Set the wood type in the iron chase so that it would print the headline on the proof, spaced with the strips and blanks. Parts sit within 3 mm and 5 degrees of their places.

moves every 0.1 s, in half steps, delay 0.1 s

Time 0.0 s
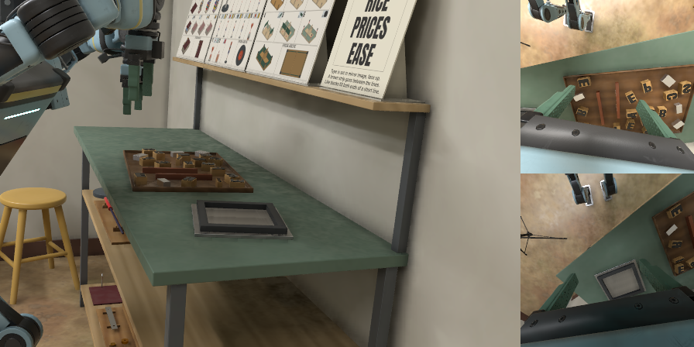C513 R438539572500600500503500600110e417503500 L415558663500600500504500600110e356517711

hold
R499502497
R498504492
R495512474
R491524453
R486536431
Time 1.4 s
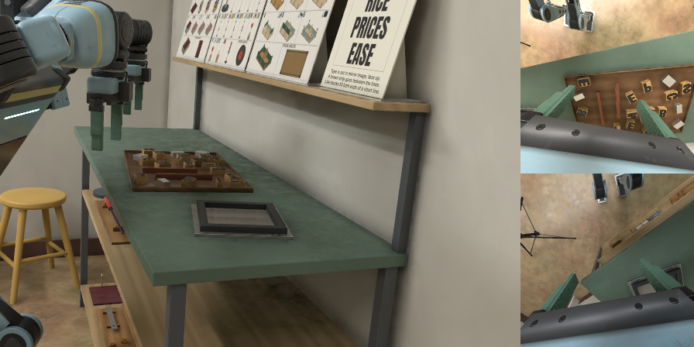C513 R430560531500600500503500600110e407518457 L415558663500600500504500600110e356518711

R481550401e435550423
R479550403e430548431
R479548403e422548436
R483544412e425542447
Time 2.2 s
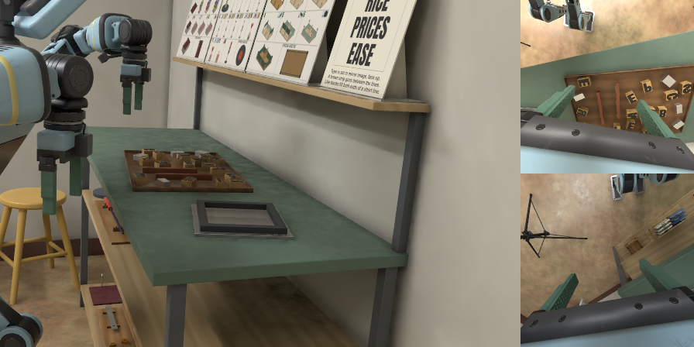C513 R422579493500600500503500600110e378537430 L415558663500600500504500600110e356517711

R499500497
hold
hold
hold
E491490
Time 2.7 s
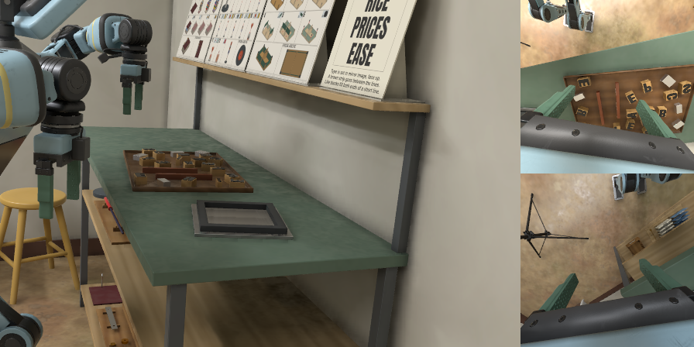C513 R422580492500600500503500600110e377537430 L415558663500600500504500600110e356517711

E469466
E443438
E428421
E433427
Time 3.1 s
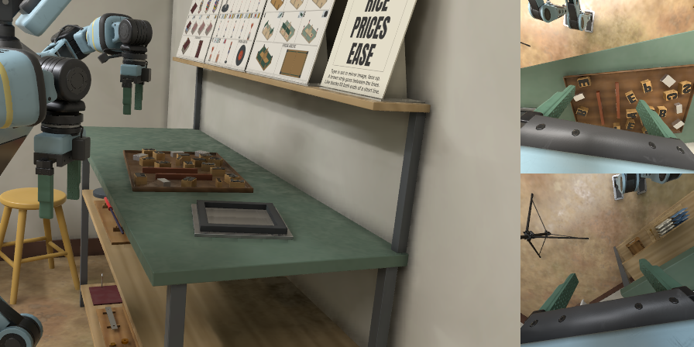C513 R422580492500600500503500600110e377537430 L415558663500600500504500600110e356517711

E456452
hold
hold
hold
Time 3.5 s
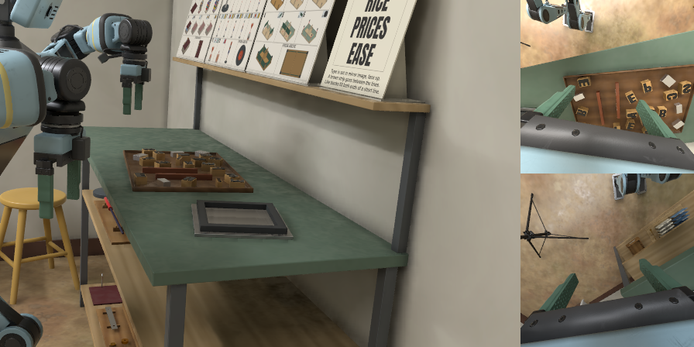C513 R422580492500600500503500600110e377537430 L415558663500600500504500600110e356517711

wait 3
B501499500
B509495500
B522489500
B536482500
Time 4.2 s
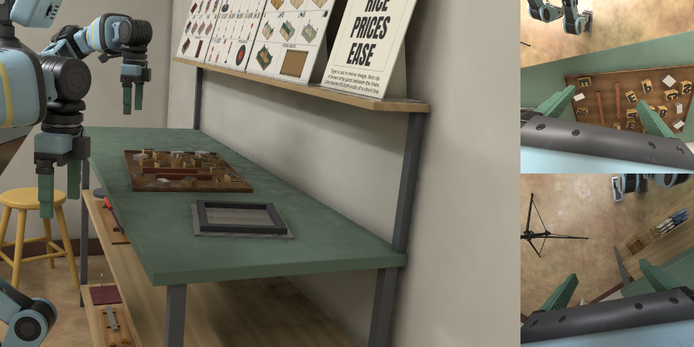C513 R423579491501600500503500600110e378537429 L416558662500600500504500600110e358517710

B545477500
B548476500
B544478500
B535482500
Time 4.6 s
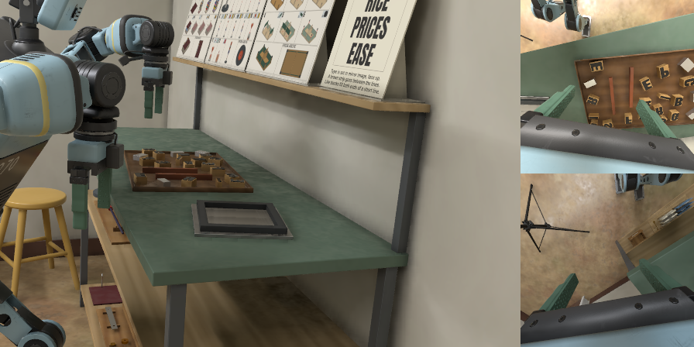C513 R441580481500600500503500600110e395537419 L434558652500600500504500600110e375517700

B523488500
hold
hold
hold
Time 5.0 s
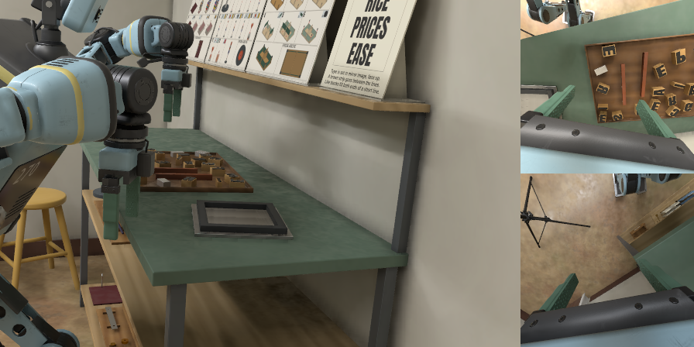C513 R453580474500600500503500600110e406537413 L446558646500600500504500600110e386517694

hold
hold
hold
hold
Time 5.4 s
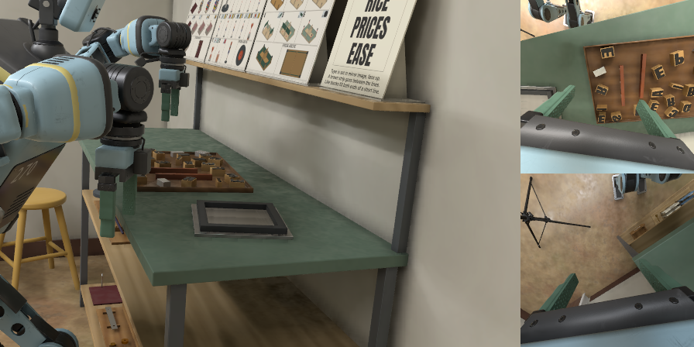C513 R451580475500600500503500600110e406537413 L444558646500600500504500600110e385517694

hold
hold
L500502502500498500500
L499502506500496500500
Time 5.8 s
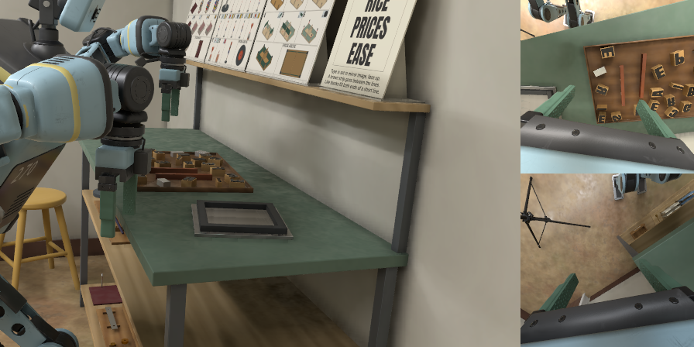C513 R451580475500600500503500600110e406537413 L444558646500600500504500600110e385517694

L498504512500494500500e491506502
L497508516500492500500e487508503
L496508518500492498500e485512505
L496510520500490498500e487516505
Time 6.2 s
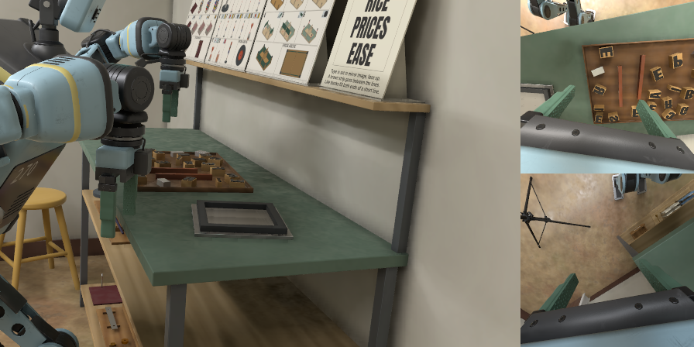C513 R451580475500600500503500600110e406537413 L444559649500600500500500600110e384519695

L496514520500488500500e486520507
L496516522500488500500
L494518521500488500500
L494520521500488500500e486526507
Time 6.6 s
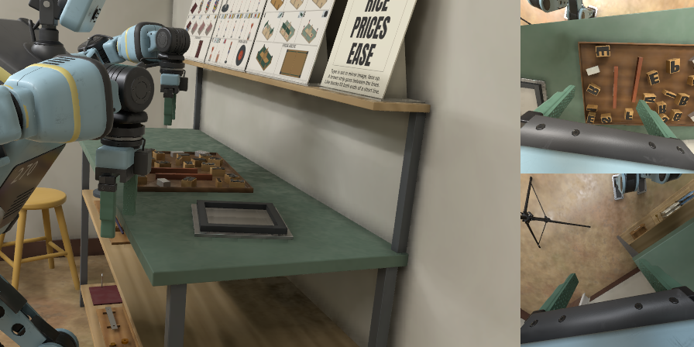C513 R451580475500600500503500600110e406537413 L443562653501600499492501600110e381524697

L496522518500488500500e492532509
L499522516500488500500e494534509
L497522514500488500500e494532507
L500522512500490500500e499530506
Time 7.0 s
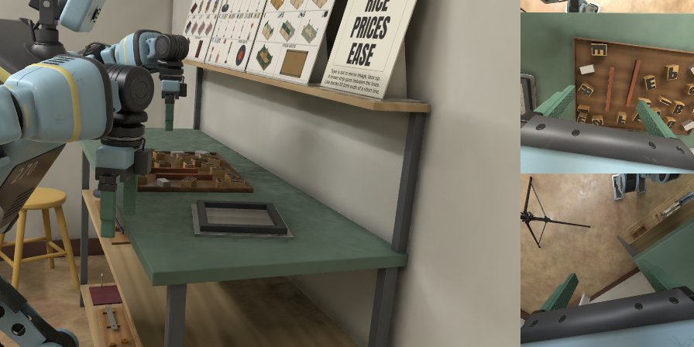C513 R451580475500600500503500600110e406537413 L442567657501600499482501598110e378530698

L500522508500492502500e505530505
L501522506500492502500e505530505
L503520505500494500500e505526503
L504518503502494500500e507522504
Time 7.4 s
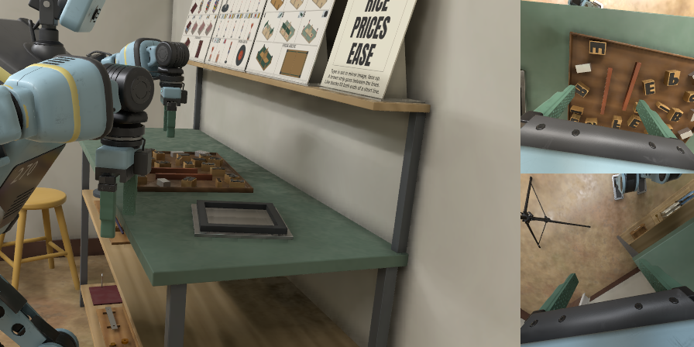C513 R451580475500600500503500600110e406537413 L442572659500600498475502597110e379536699

L504516501502496500500e510518502
L504514499502496500500e510516502
L502512498e508516502
L502510498502498500500e506510501
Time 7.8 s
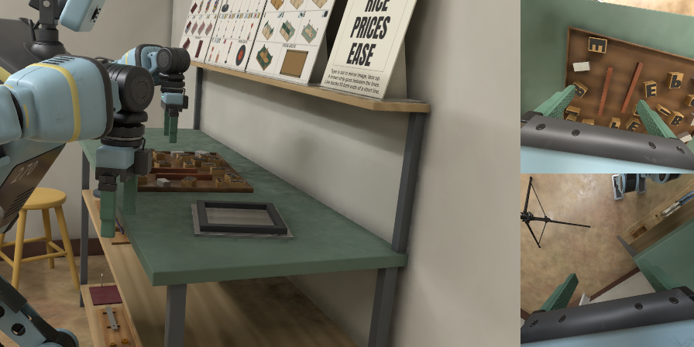C513 R451580475500600500503500600110e406537413 L443576660500600499472501596110e380541700

L502506500e504504501
L502504500e502502500
Le502504500
hold
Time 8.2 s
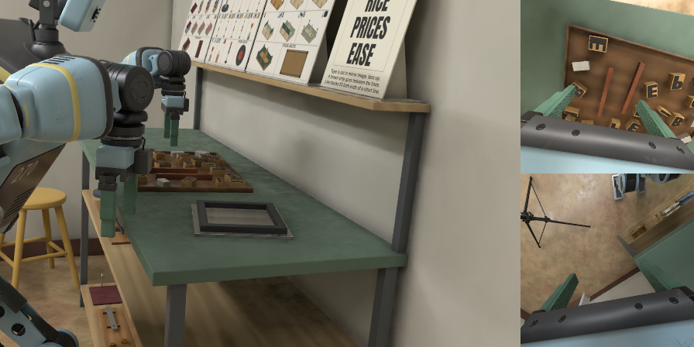C513 R451580475500600500503500600110e406537413 L443577660500600500471500596110e381542700

hold
hold
E510505
E535516
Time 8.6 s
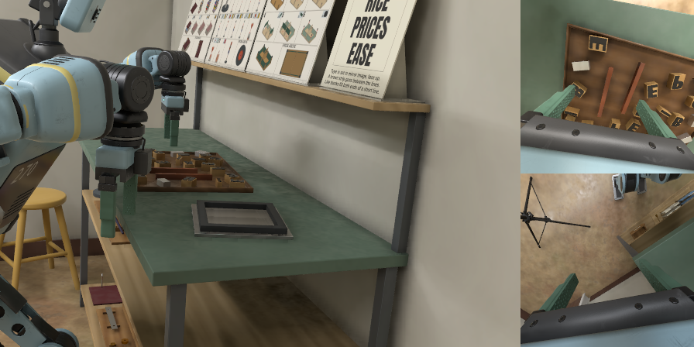C513 R451580475500600500503500600110e406537413 L443577660500600500471500596110e381542700

E568532
E598547
E614555
E612554
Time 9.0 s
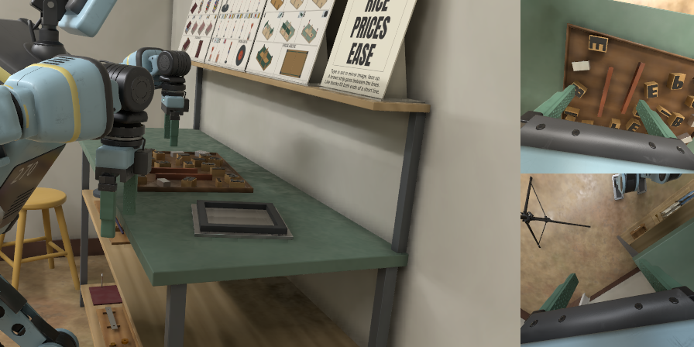C513 R451580475500600500503500600110e406537413 L443577660500600500471500596110e381542700

E591543
E556527
hold
hold
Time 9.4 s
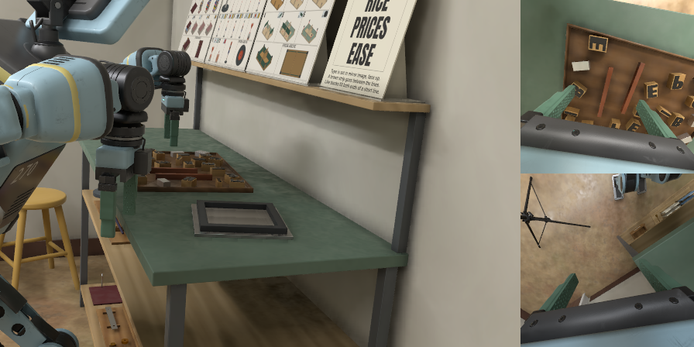C513 R451580475500600500503500600110e406537413 L443577660500600500471500596110e381542700

hold
hold
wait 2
L500508500500500500460
L500518500500500500460
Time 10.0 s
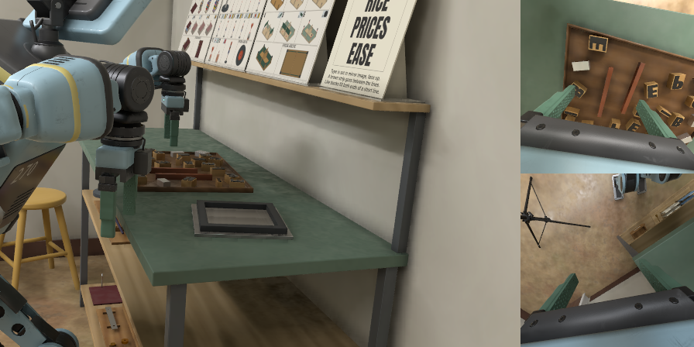C513 R451580475500600500503500600110e406537413 L443577660500600500471500596110e381542700

L501534502500498500460
L501546502499498498460
L501542502499500498460
L501528502500500500462
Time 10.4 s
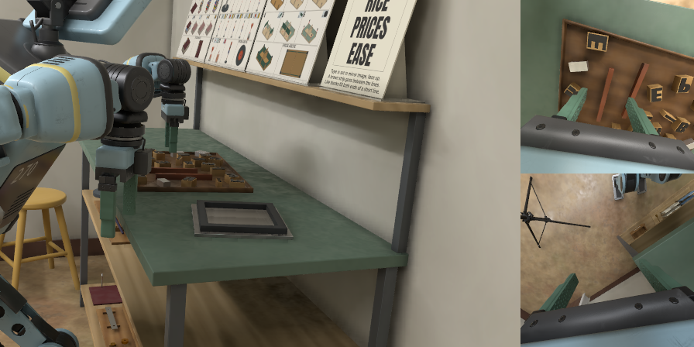C513 R451580475500600500503500600110e406537413 L443584660500600500470500595063e379542700

L503514500
hold
L500500500
hold
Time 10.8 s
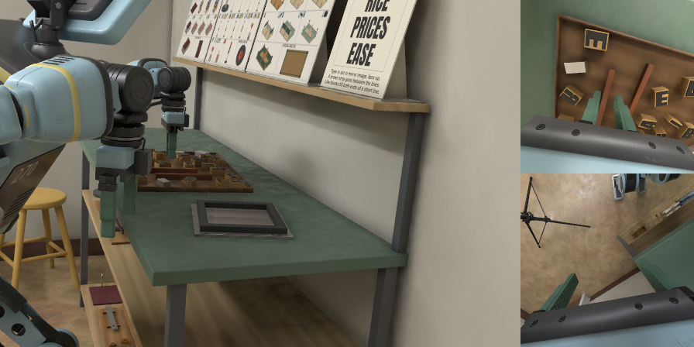C513 R451580475500600500503500600110e406537413 L444588660500600500470500595025e379542700

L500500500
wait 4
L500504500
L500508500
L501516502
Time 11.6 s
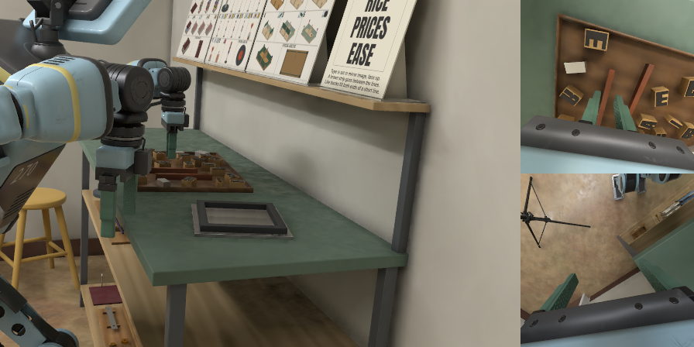C513 R451580475500600500503500600110e406537413 L444588660500600500470500595025e379542700

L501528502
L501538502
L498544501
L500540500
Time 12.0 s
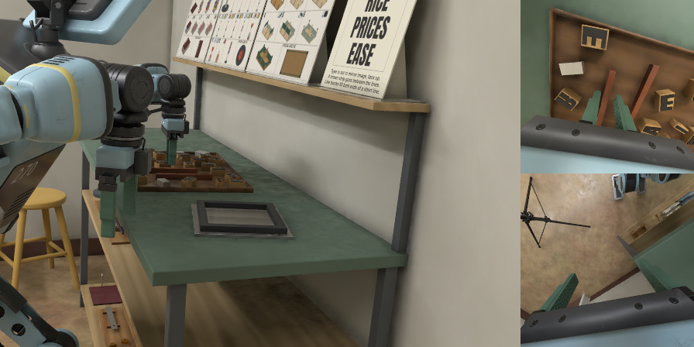C513 R451580475500600500503500600110e406537413 L444594660500600500470500595025e379541700

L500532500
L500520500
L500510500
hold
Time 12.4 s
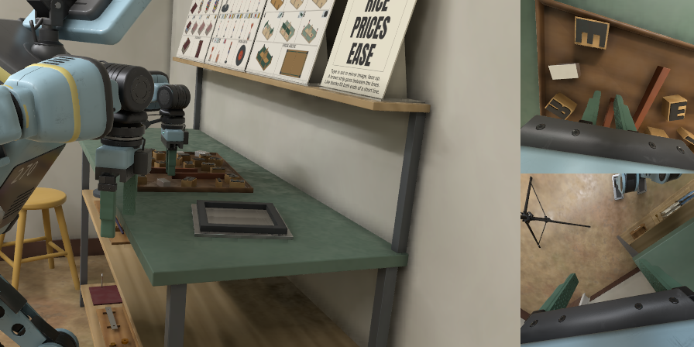C513 R451580475500600500503500600110e406537413 L444600661500600500470500595025e378541700

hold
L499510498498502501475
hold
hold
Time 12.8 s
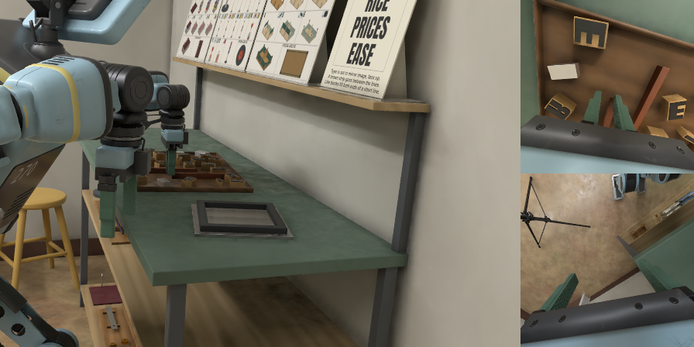C513 R451580475500600500503500600110e406537413 L444600661501600501470499595014e379541700

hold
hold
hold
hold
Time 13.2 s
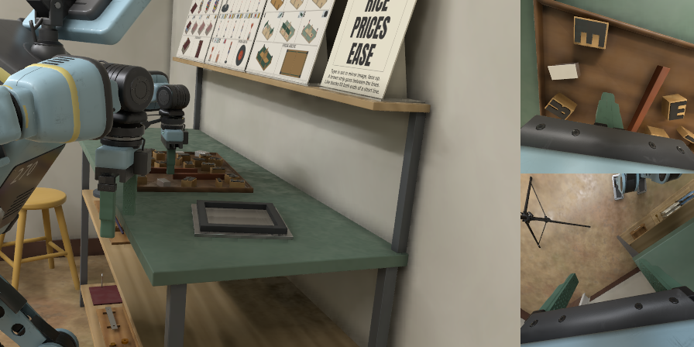C513 R451580475500600500503500600110e406537413 L444600661501600501470499595000e378541700

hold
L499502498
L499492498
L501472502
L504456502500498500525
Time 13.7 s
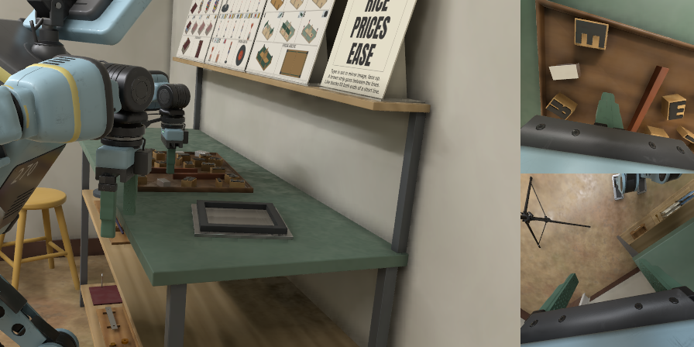C513 R451580475500600500503500600110e406537413 L444599661500600500470500596000e378541700

L515462506
L527480511500498500500
L539494517500496500500
L546502519500494500500
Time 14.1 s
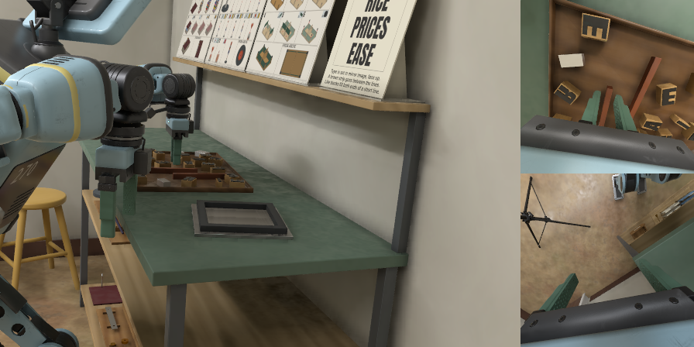C513 R451580475500600500503500600110e406537413 L448592663500600500469500595025e381542700

L546508519500494500500
L541512516500496500500
L527512511
L515510506
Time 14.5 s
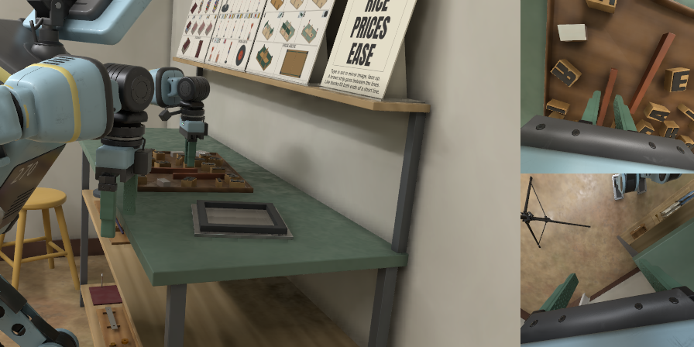C513 R451580475500600500503500600110e406537413 L457594666500600500465500594025e388545700

L505506503
hold
L500500500500498500500
hold
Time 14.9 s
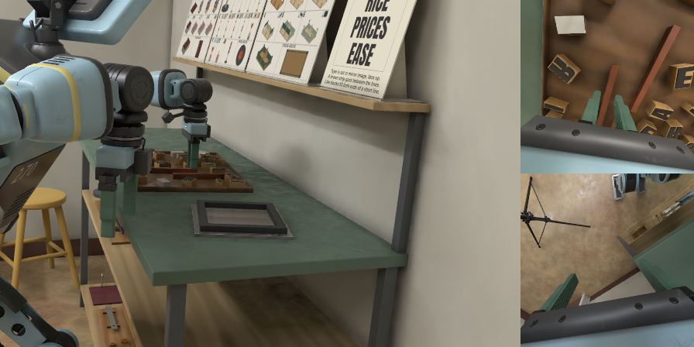C513 R451580475500600500503500600110e406537413 L459595667500600500465500594025e390546700

hold
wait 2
L494502499
L489504499500502500500
L486510499
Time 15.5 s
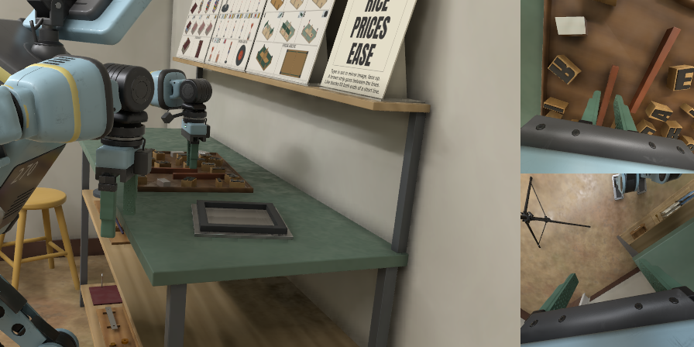C513 R451580475500600500503500600110e406537413 L458596667500600500465500594025e390546700

L487516497500502500500
L493524498
L497526500
L500520500
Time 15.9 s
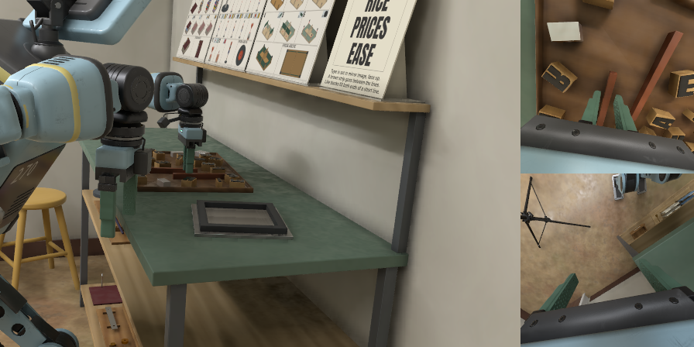C513 R451580475500600500503500600110e406537413 L456600666500600500466500594025e387545700

L500512500
hold
hold
hold
L500500500500500500475
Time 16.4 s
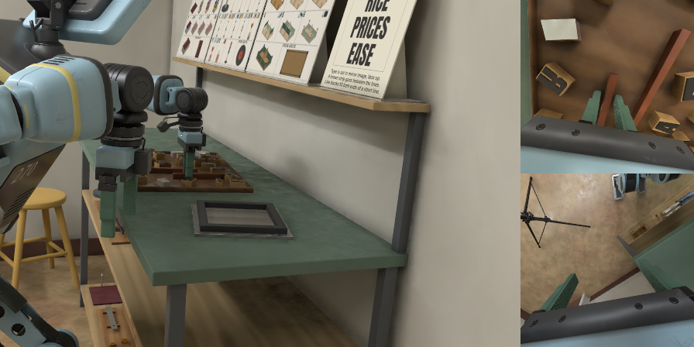C513 R451580475500600500503500600110e406537413 L456602666500600500466500594025e387545700

hold
hold
hold
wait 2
L500492500
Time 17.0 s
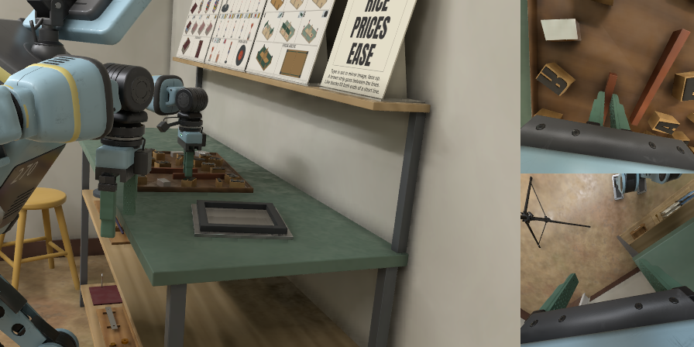C513 R451580475500600500503500600110e406537413 L456602666500600500466500594011e387545700

L500480500
L502460499
L505446493500504500500
L514454473500514500500
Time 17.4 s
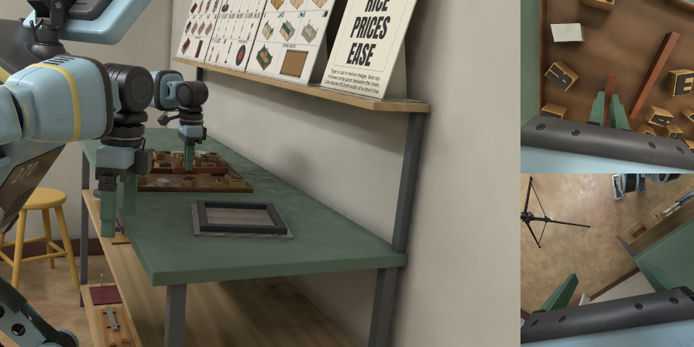C513 R451580475500600500503500600110e406537413 L456596666500600500466500594011e387545700

L526472450500526500500
L541488423500540500500e587530486
L551496402500552500500e614530472
L557500389500556500500
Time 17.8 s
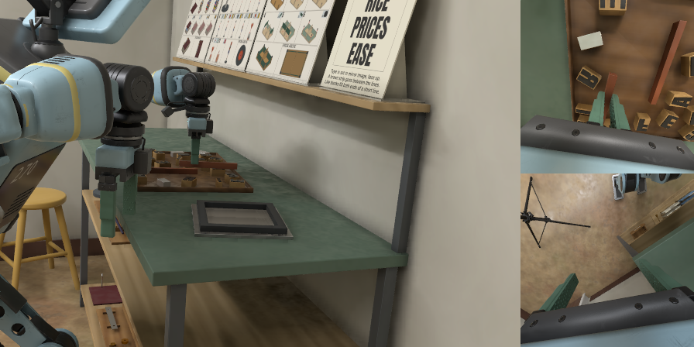C513 R451579475500600500503500600110e406537413 L463590653500600500490500599011e399549698

L559500385500558500500
L559500385499560498500
L559500385499560498500
L559500385502558499500e600496424
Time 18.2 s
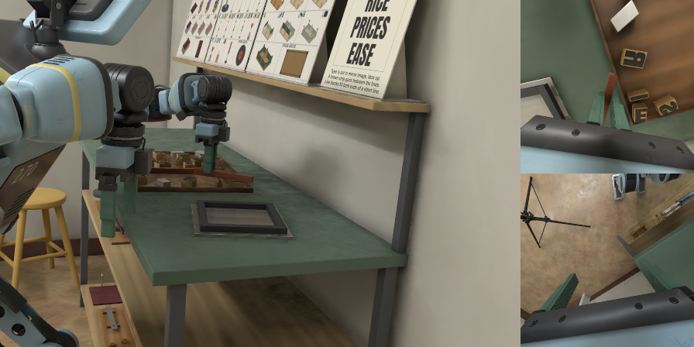C513 R451580475500600500503500600110e406537413 L476590628500600500534500594011e426556687

L559500385500558500500e592476417
L559500385499558498500e583472412
L559504388499558498500e574486407
L555508396499554498500e561498410
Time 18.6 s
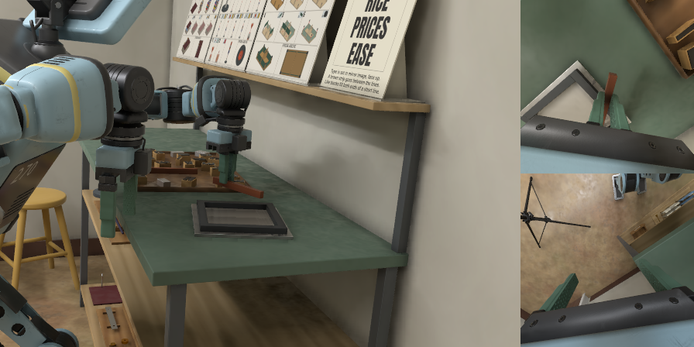C513 R451580475500600500503500600110e406537413 L489590603499600500571500570011e447553669

L546514408499548498500e549504414
L534516437499534498500e530506439
L519514464499518498500e515504467
L507510487499508498500
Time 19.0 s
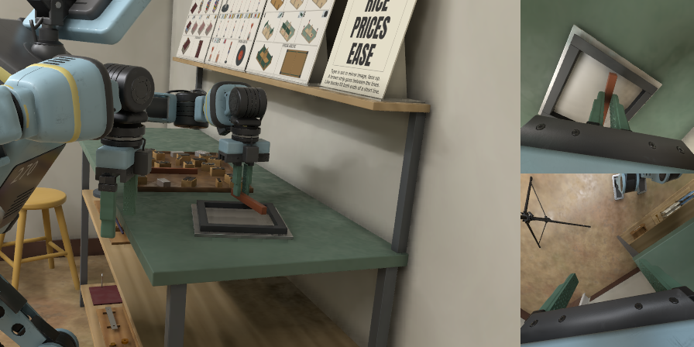C513 R451580475500600500503500600110e406537413 L498593586500600500589500545011e458553651

L503504497
L501502502
hold
hold
hold
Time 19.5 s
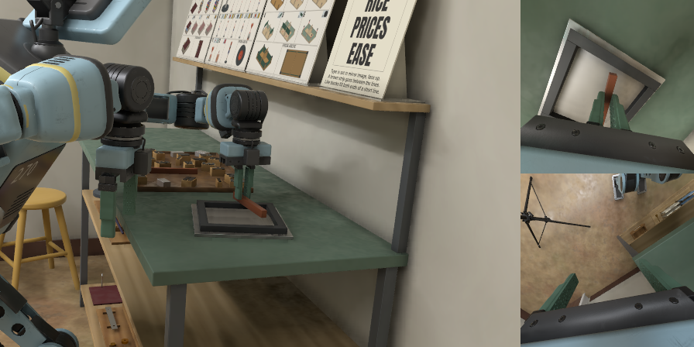C513 R451580475500600500503500600110e406537413 L499594585500600500590500543011e459554649

hold
L500502500500498500500
L501506502500496500500
L501508504500496500500
L501510504500496500500
L501510504500496500500
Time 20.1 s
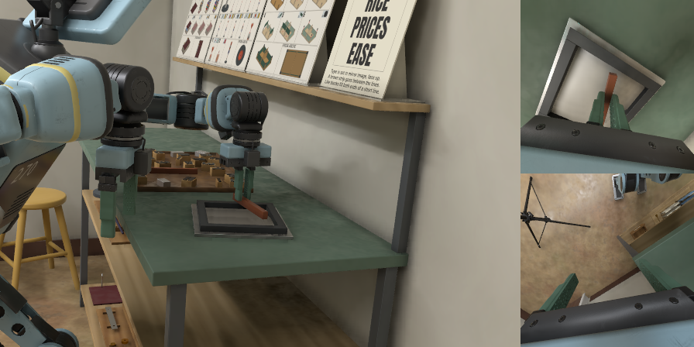C513 R451580475500600500503500600110e406537413 L499595586500600500589500545011e458554649

L501510502
L500510500
L499512498
L500510500500504500500
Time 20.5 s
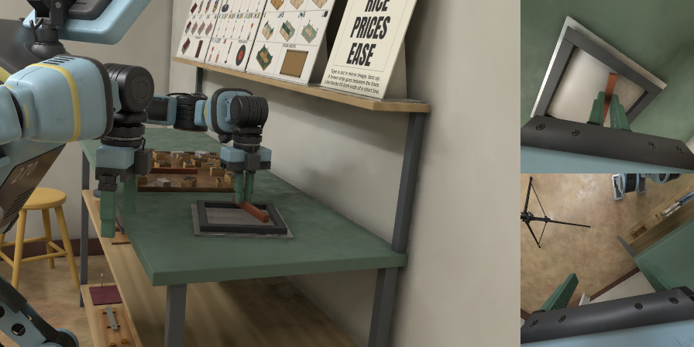C513 R451580475500600500503500600110e406537413 L499597586500600500588500547011e458555650

L504508502500512500500
L507506502500518500500
L507504502500520500500
L507504502500522500500
